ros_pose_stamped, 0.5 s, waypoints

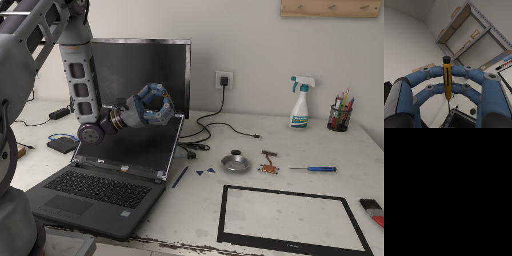R 797 -167 248, 24 -90 37, -67 -43 -60, 9, tips 18 -13 129, 18 12 129, -18 11 129, -18 -12 129. Base. Camera 45 -363 499, 90 16 -41, 18 -98 1
pose: {position: {x: 0.7968, y: -0.1674, z: 0.2475}, orientation: {x: 0.300, y: -0.476, z: 0.789, w: 0.246}}
gripper: {position: 0.0090}
thumb: {thumb_x: 0.0184, thumb_y: -0.0133, thumb_z: 0.1288}
index: {index_x: 0.0184, index_y: 0.0118, index_z: 0.1290}
middle: {middle_x: -0.0184, middle_y: 0.0114, middle_z: 0.1289}
ring: {ring_x: -0.0184, ring_y: -0.0119, ring_z: 0.1295}
base: {forward: 0.0000, left: 0.0000, turn_left: 0.000}

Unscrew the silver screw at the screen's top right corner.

pose: {position: {x: 0.7780, y: -0.1653, z: 0.2679}, orientation: {x: 0.290, y: -0.505, z: 0.770, w: 0.260}}
gripper: {position: 0.0000}
thumb: {thumb_x: 0.0184, thumb_y: -0.0065, thumb_z: 0.1242}
index: {index_x: 0.0184, index_y: 0.0024, index_z: 0.1247}
middle: {middle_x: -0.0184, middle_y: 0.0013, middle_z: 0.1248}
ring: {ring_x: -0.0184, ring_y: 0.0028, ring_z: 0.1197}
